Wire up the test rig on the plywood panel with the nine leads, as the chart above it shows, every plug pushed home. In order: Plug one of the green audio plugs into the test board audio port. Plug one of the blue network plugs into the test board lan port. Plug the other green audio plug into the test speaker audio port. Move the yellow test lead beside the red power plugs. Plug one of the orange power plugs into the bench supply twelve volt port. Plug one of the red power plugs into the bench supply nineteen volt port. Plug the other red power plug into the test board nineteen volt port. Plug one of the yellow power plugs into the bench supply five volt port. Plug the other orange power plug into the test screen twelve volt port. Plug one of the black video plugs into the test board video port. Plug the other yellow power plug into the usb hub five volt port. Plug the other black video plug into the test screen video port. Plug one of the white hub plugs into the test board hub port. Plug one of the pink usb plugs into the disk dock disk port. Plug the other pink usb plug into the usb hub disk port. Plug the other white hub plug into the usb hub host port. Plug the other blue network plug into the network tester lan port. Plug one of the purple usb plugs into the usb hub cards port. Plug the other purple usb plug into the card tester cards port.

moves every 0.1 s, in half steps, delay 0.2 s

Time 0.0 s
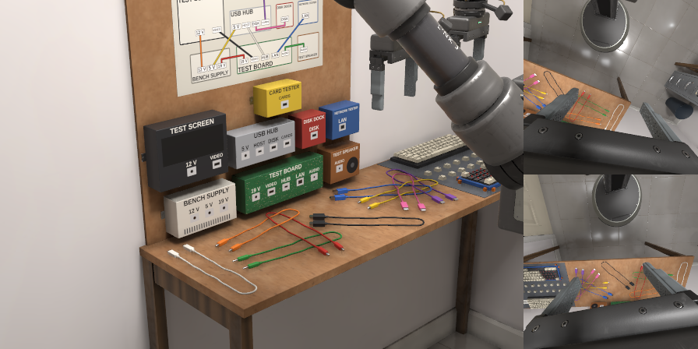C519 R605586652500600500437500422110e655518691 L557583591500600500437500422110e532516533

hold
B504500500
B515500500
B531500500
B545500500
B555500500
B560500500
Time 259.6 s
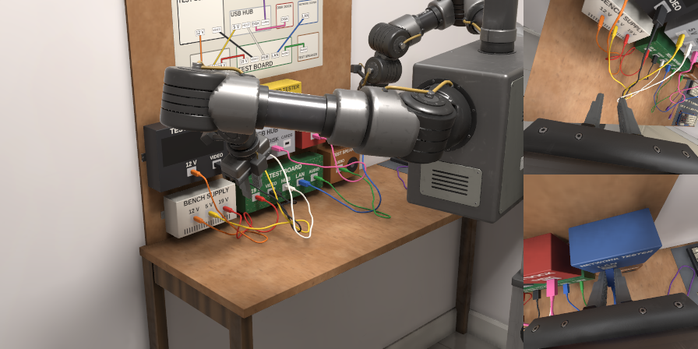C519 R552643750463582543575500566014e627559746 L489644637510587548563457565026e467568546

R476500530
R475500533 L495504507
R472500537
R494508508500500500500
hold
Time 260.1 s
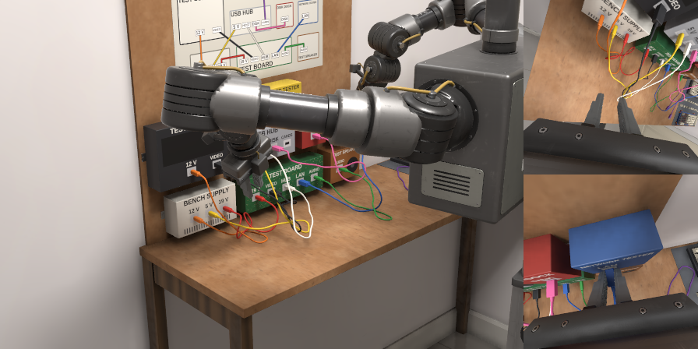C519 R552643750463583542575500566014e626559746 L489643636510587548563457565026e467568546

hold
hold
R494506508
L497502505
R497504503
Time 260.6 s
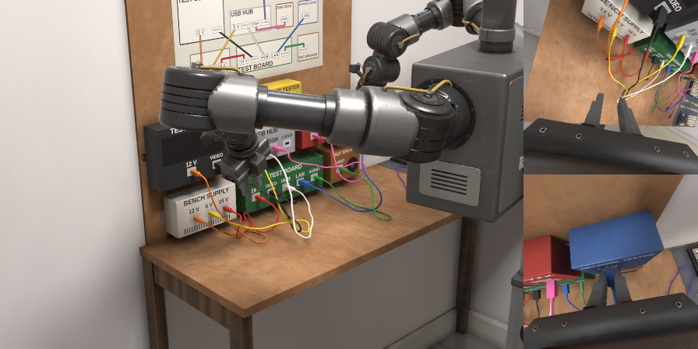C519 R552643750463583542575500566013e626559746 L489644637510587548563457565026e467568546

hold
hold
L500500500
R500500500500500500500
hold
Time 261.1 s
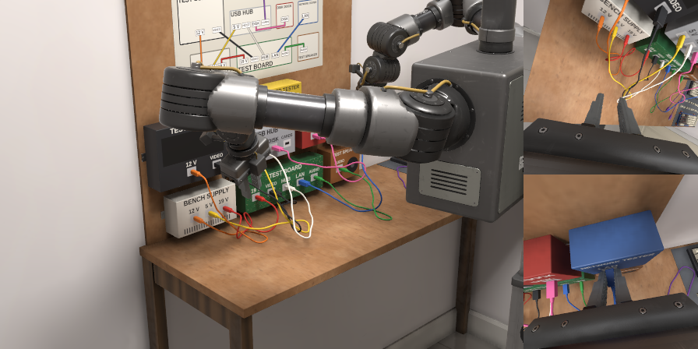C519 R552643750463583542575500566013e626559746 L488644637510587547563457565026e467568547

hold
hold
R500500500500500500510
hold
hold
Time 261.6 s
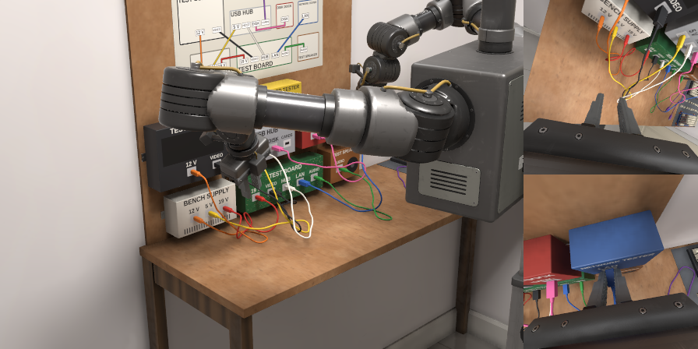C519 R552643751463583542575500566016e626559746 L488644637510587547563457565026e467568546

R500500500
R502498500
R505484495
R512470489498496498500
R527462482498480500500
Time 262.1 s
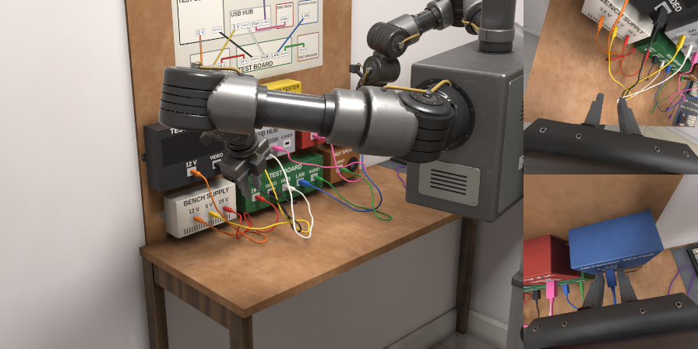C519 R552642750463583542575500566023e627559746 L488644638510587547563457565026e467568546

R544466476498462500500
R554478477498446500500
R558490483498436500513
R556500485498430500500
R554502484498428502500
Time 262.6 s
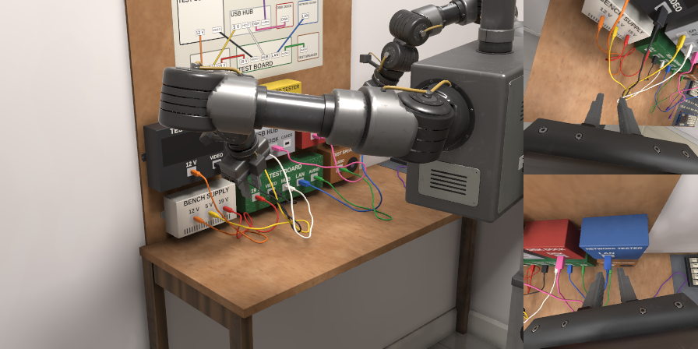C519 R563636745450583524545501590023e650561747 L488644638510587547563457565026e467568546

R551502482498430502500e605542482
R553502482498430502500e588534480
R554512484498430500500e566528483
R556530483498430500500e546530487
R556552483498428500500e527526494
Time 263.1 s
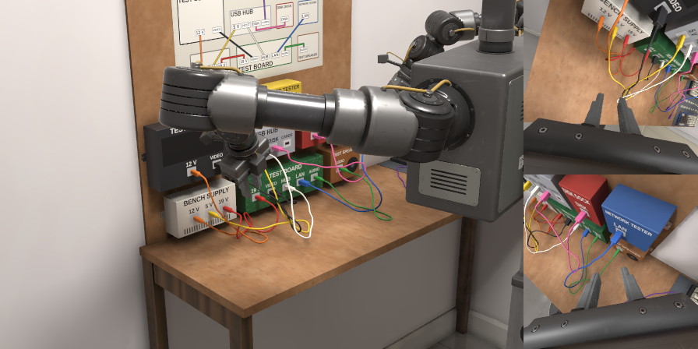C519 R575636741444583494493502600036e675572744 L488644637510587547563457565026e467568546

R557572481498428500500e510522500
R557580481498430500500
R557582481498430500500
R556582483498430502500
R558582483498430502500
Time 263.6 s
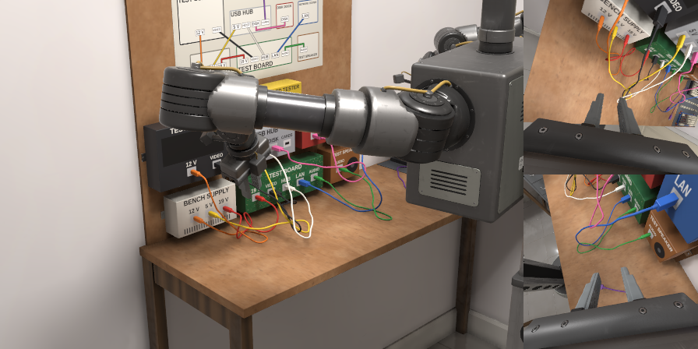C519 R589653737457582462438504579036e677577744 L488644638510587547563457565026e467568546

R556580483500434502500e446518516
R548572485500442500500e447524518
R532562488500460500500e458528514
R519548494500478500500e471518509
R508526498
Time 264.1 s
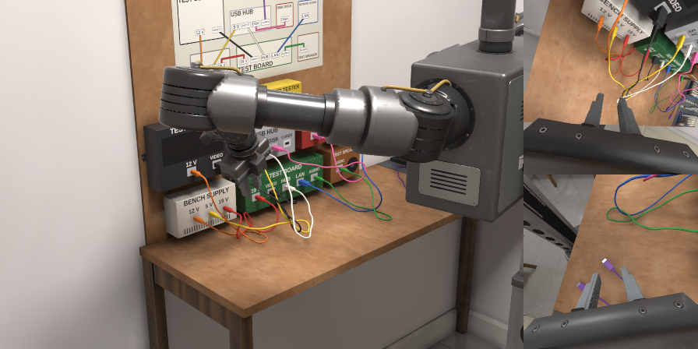C519 R601673733481581445407503537036e665582748 L488644638510587547563457565026e467568546

R502510500
hold
hold
hold
hold
R496510491502498502500
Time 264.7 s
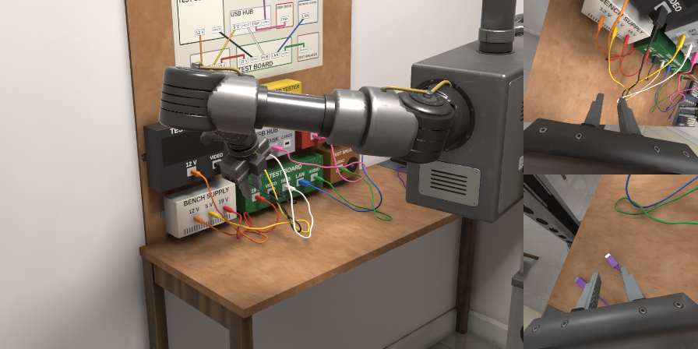C519 R602675733481581444407503536036e663583748 L488644638510587547563457565026e467568546

R489522478
R484538467503498503500
R481546463503498503500
R485542469
R490530476
R495516487
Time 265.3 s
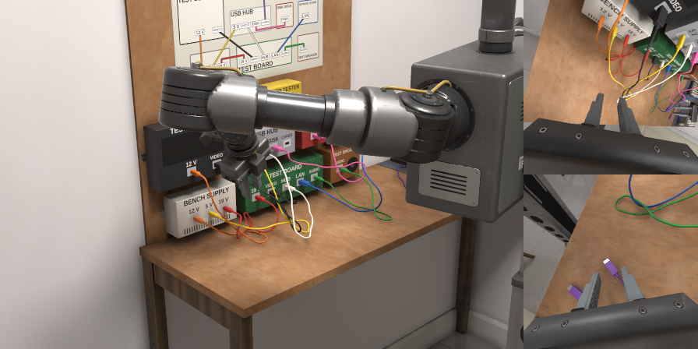C519 R599683727481582446406501534036e660587749 L488644637510587547563457565026e467568546

hold
hold
R502500500500500500478
hold
hold
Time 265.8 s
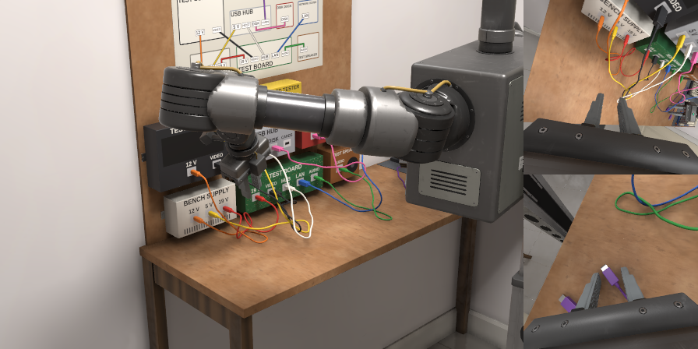C519 R598686724481582446406500534036e659588749 L488644637510587547563457565026e467568546

hold
hold
R500508500
R500514500
R500516500
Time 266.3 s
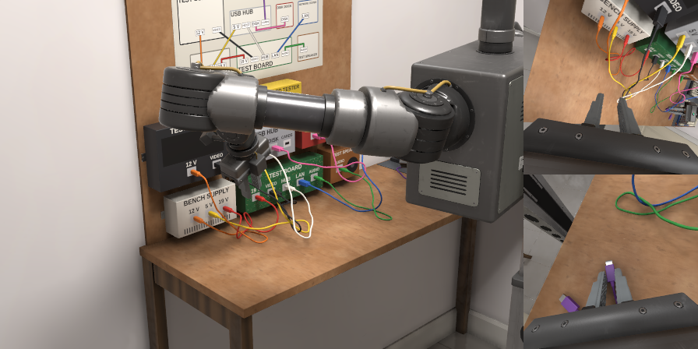C519 R598686724481582446406500534016e659588749 L488644637510587547563457565026e467568546

R500512500
R500512500
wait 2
R500512500502500500492
R500512500502500500492
R500512500502500500492
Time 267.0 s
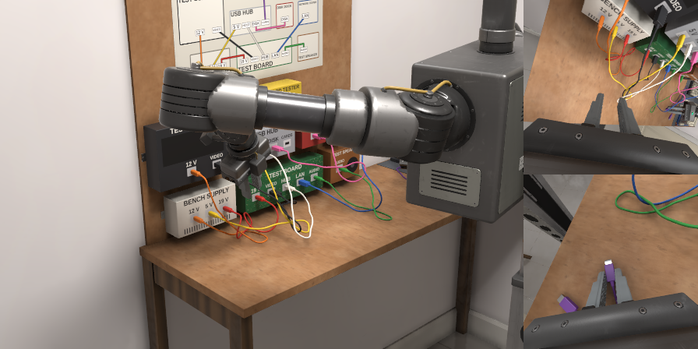C519 R598687724480582446406500534016e659589749 L488644637510587548563457565026e467568546

hold
R500500500
R500480500
R498444500500502500500
R493406497500504500500
R487378495500508500500
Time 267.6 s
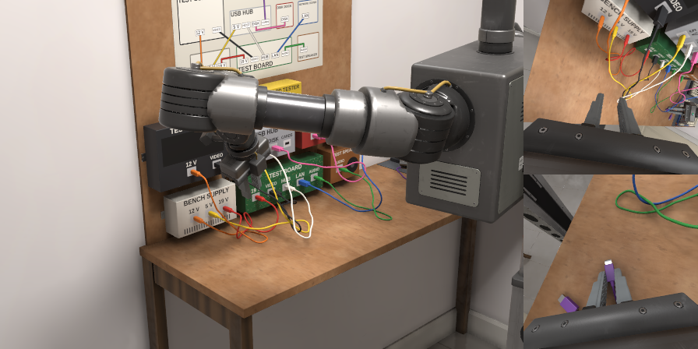C519 R598683725480582446406500535015e661587749 L488644638510588547563457565026e467568546

R480366494500514500500
R468368493498524500500e538456487
R455378490498534500500
R439404485498546500500
R422436481498558500500
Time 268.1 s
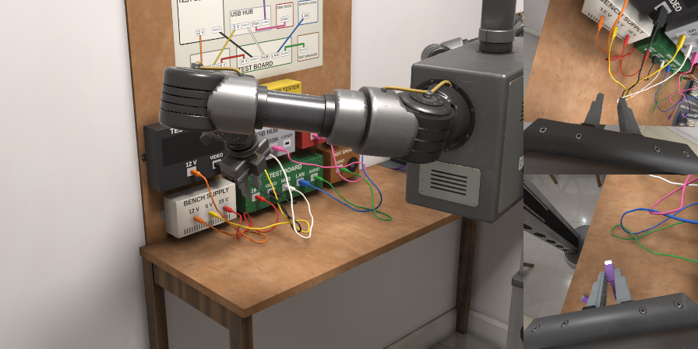C519 R592652723472582450413500549015e671577746 L488644638510587547563457565026e467568546

R411464479498566500500
R405474481498570500500
R405476481500570502500
R407476480500570502500e429472514
R409474480500570502500
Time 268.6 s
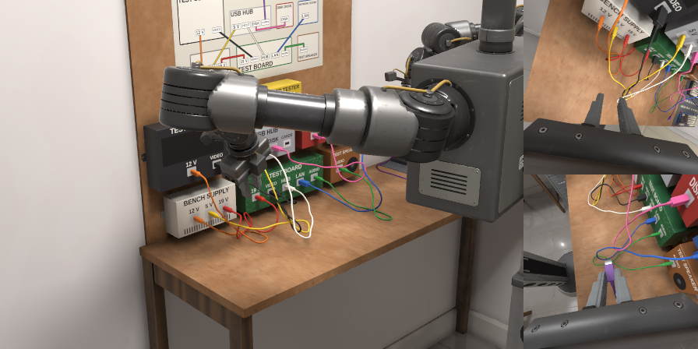C519 R573642719452582468445501584015e666574747 L488644638510588547563457565026e467568546

R407474480500572502500
R407476480500572500500
R409476480500570500500
R409480480500570500500e312420459
R411490479500570502500e301420431
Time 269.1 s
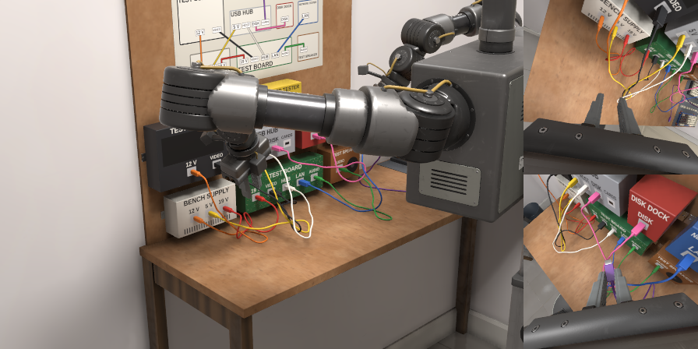C519 R551636714442582501502500600015e635562748 L488644638510588547563458565026e467568546

R411500479500570502500
R409506480500572500500
R412520485500568500500e331466381
R419536494500560500500e359488387
R434542507502544500500e402512420
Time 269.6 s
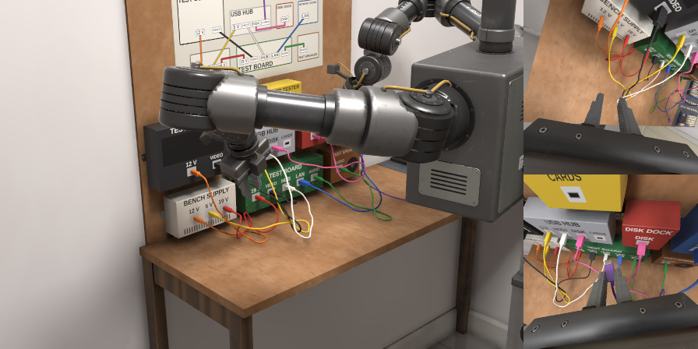C519 R527636709454582535561500580015e590548726 L488644637510587547563457565026e467568547

R454534521500524500500e451526466
R475520524
R492510518
R499502506
hold
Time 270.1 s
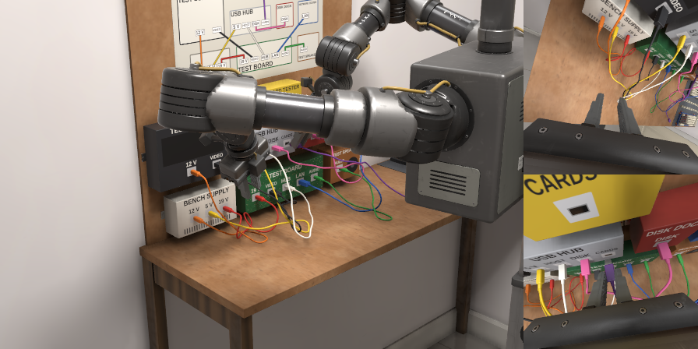C519 R516642712462581544575500566015e577551717 L488644638510587547563457565026e467568546

hold
hold
hold
R501500504
R497500505
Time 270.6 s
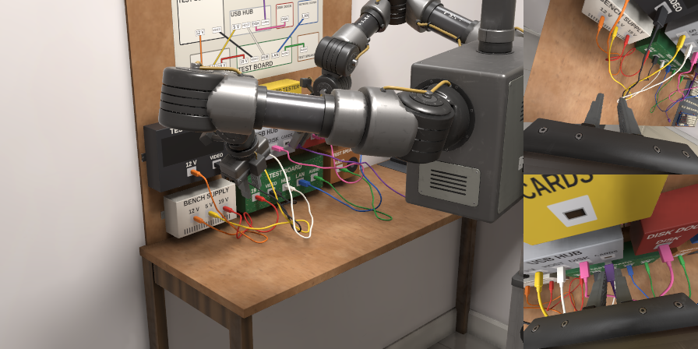C519 R516642712462581544575500566015e577551717 L488644637510587547563457565026e467568546

R494500508
R492500510
R492500510
R492500510
R491500512
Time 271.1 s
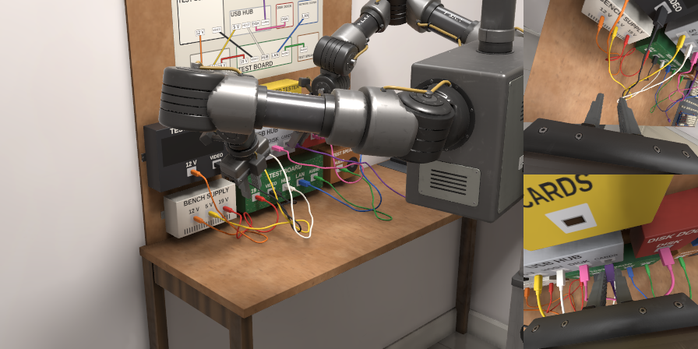C519 R514642714462581544575500566015e578552718 L488644637510587547563457565026e467568546

R487502515
R486502518502502502500
R486502520
R484500520
R483500522
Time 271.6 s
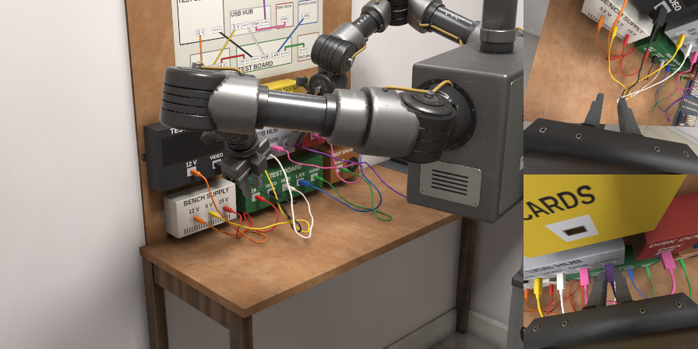C519 R513642715463582543575500566015e578552718 L489644637510587548563457565026e467568546

R481500525
R478502530
R475502533
R495506505500500500500
hold
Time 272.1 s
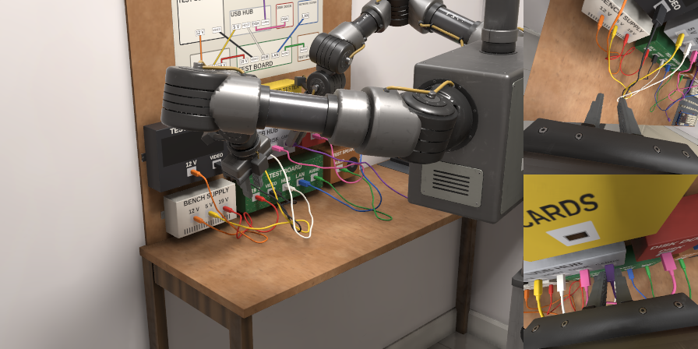C519 R513642715464583542575500566015e578553718 L489643637510587548563457565026e467568546

hold
hold
hold
hold
R498502502
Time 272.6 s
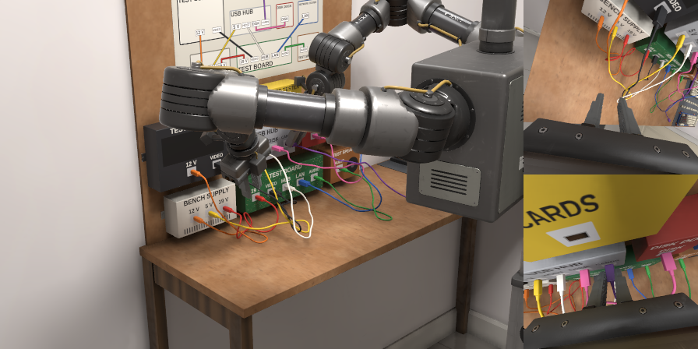C519 R513642715464583542575499566015e578553718 L489644637510587548563457565026e467568547

hold
hold
hold
R498502502500500500510
hold
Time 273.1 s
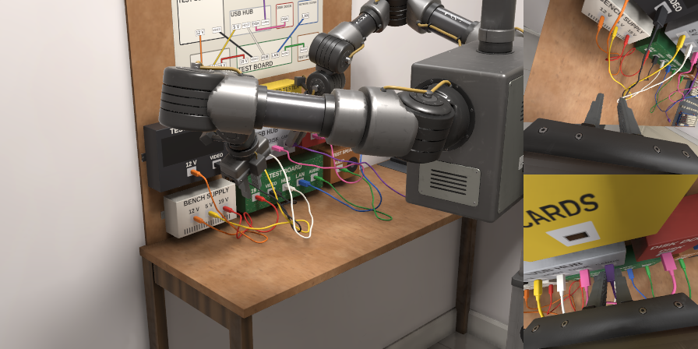C519 R513642715464583542575500566015e578553718 L488644637510587547563457565026e467568546

hold
hold
R503494497
R508476490
R525462486500508500500
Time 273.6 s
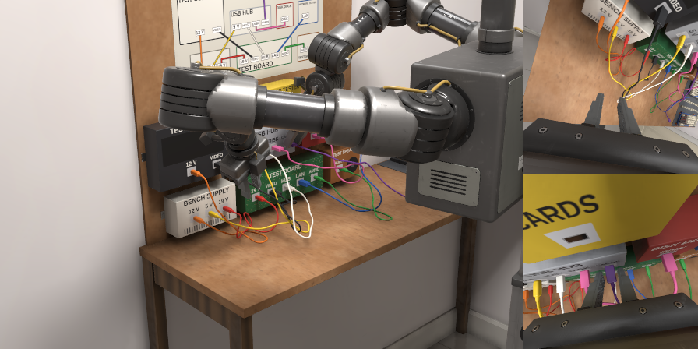C519 R513643715464583542575500566025e578553718 L488644638510587547563457565026e467568546

R559462488500528500500e504444472
R591474493500548500500e498434455
R612488503500562500500e494436446
R621502509500570500500e493452452
R626512514502574500500e489460453
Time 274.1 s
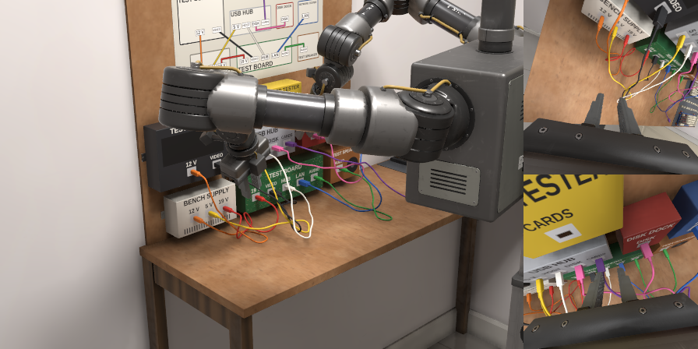C519 R526636713473583549587500549025e579540711 L488644638510587547563457565026e467568546

R626522514502576498500e488480468
R624534513500574498500e490506492
R626544512500576498500e494526518
R626550512500574500500e499538533
R626552512500574498500
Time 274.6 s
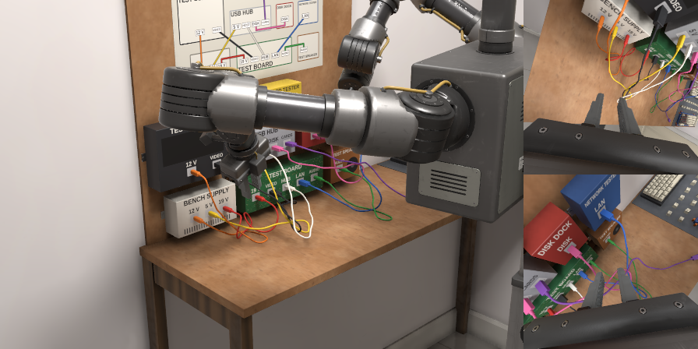C519 R558641716509583555599500484025e577537707 L488644637510587548563457565026e467568546

R624552511500574498500
R625552510500576498500
R623550509502572498500
R623550509500572498500
R623550509500572498500
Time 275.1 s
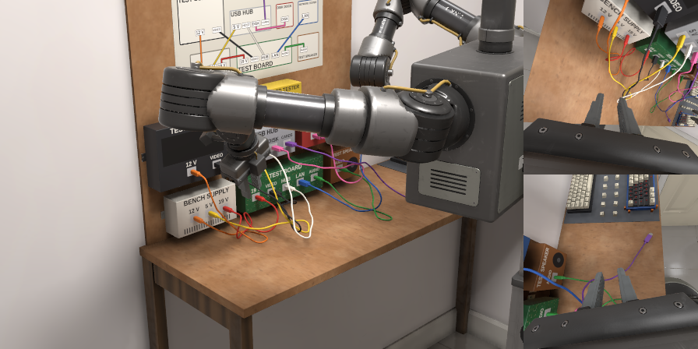C519 R586653719537583542575500433025e583549721 L488644637510587547563457565026e467568546

R613558509500568500500
R596574507500558500500
R571582504500544500500
R542572503500524500500
R516550500500510500500
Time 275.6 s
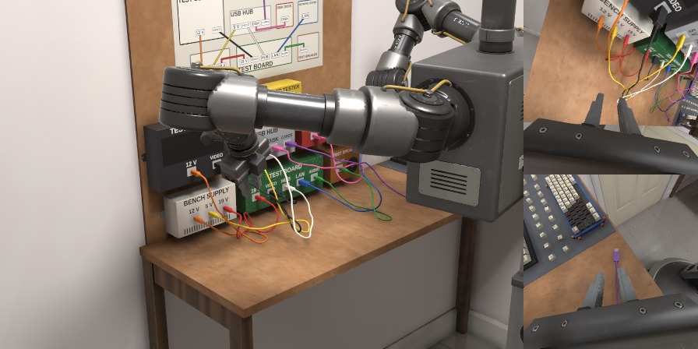C519 R613668721555582516528500404025e600565739 L488644638510587547563457565026e467568546

R504524499
hold
R500500500500500500500
hold
hold
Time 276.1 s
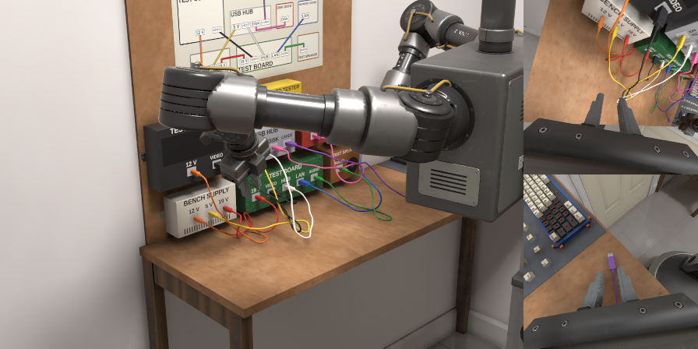C519 R616677721556582512521500402025e601571740 L488644637510587547563457565026e467568546

R508506500500502500500
R517516502500504500500e523526511
R530528503500506500500e537546518
R536538506500506500500e540546522
R534536506e528538514
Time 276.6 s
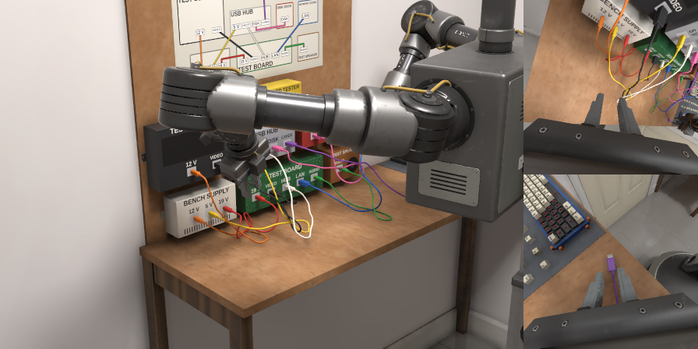C519 R619680721556582510518500402025e605576742 L488644637510587547563457565026e467569546

R526530504
R513516501
hold
hold
R500500500500500500490
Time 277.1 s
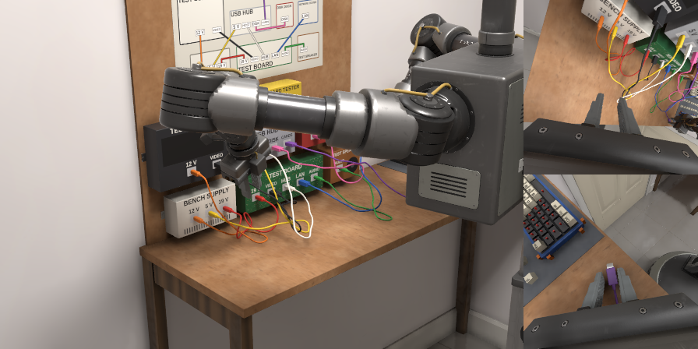C519 R624686722557582509517500401025e609582745 L488644637510587547563457565026e467568546

hold
hold
hold
hold
R500506500
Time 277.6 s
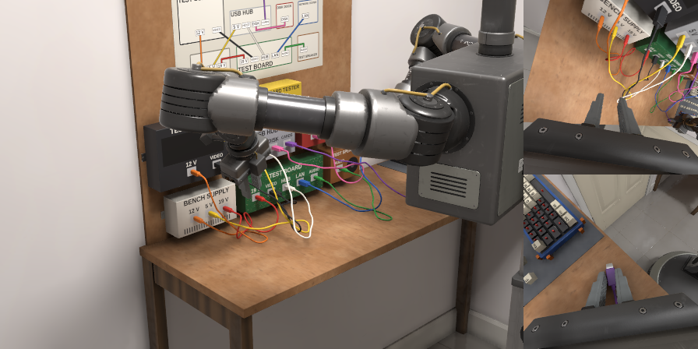C519 R624686722557582509517500401015e609582745 L488644637510587547563457565026e467568546

R500514500
R500516500
R502514500
hold
hold
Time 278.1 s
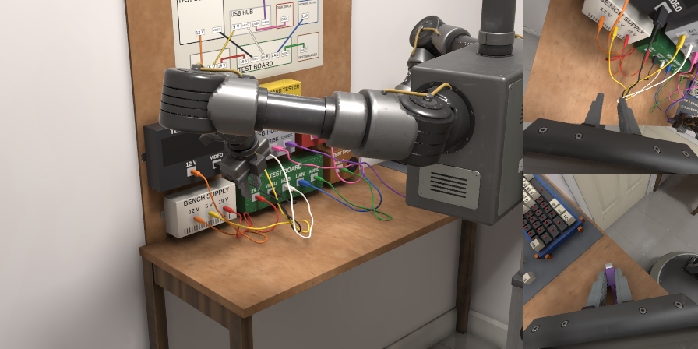C519 R624686722557582510517500401016e608583744 L488644637510587548563457565026e467568546

R502512500498502502492
R502512500500502502492
R502512500500500502492
hold
R500506502
R500486502
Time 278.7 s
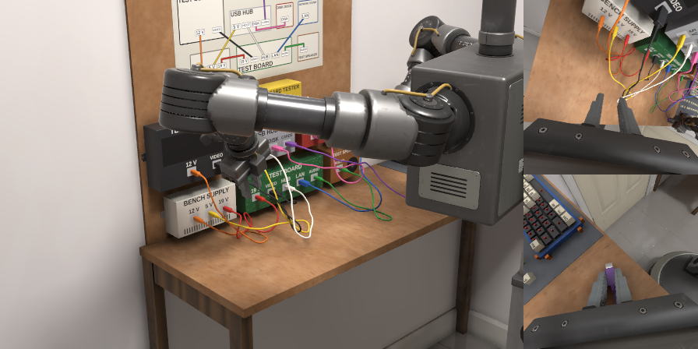C519 R624686722557581510517500401015e608583744 L488644637510587548563457565026e467568546

R494458499498496502500
R474422496500486500500
R449402491500472500500e456416471
R426396488502458498500
R405402487500446498500e408402431
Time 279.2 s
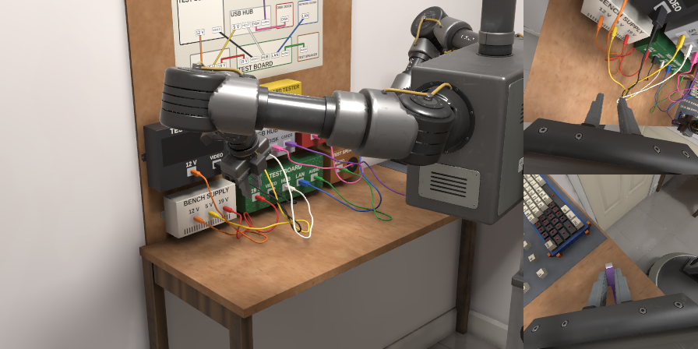C519 R620674722555582515525500403015e606572743 L488644638510588547563458565026e467568546

R392416486500438498500e397404411
R386428485500432498500e404414405
R381434484500430500500e419416398
R381436482500432500500e438418399
R379436485500432500500e456426407
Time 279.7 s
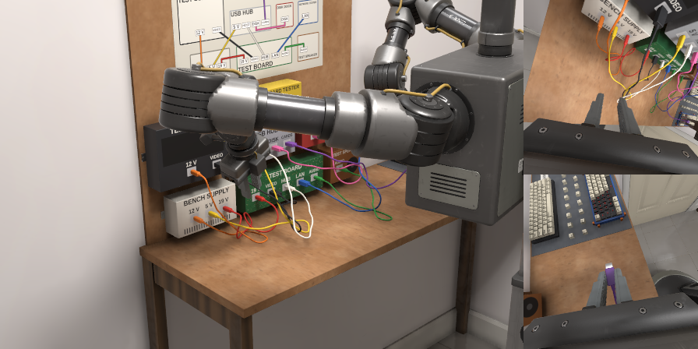C519 R594654718541582540570500429015e585550722 L488644637510587547563457565026e467568546

R379436485500432500500e476436423
R379436485500430502500
R381436484500432502500
R381434484500430502500
R381436484500432502500
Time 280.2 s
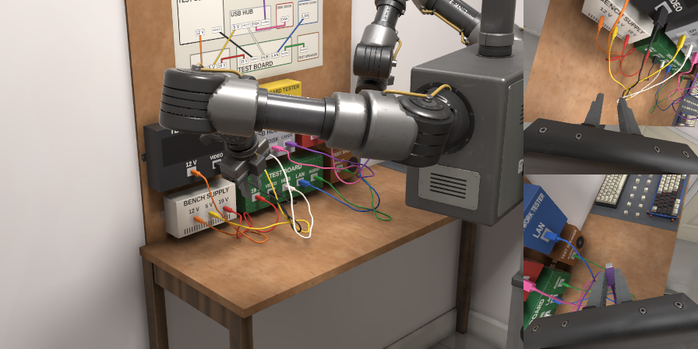C519 R561636714509582557599500485015e579534704 L488644637510587547563457565026e467568546

R379436483500430502500
R381438482500432500500e524468490
R381436482500430500500e528476506
R382438486500432502500e527490520
R388448495500440502500
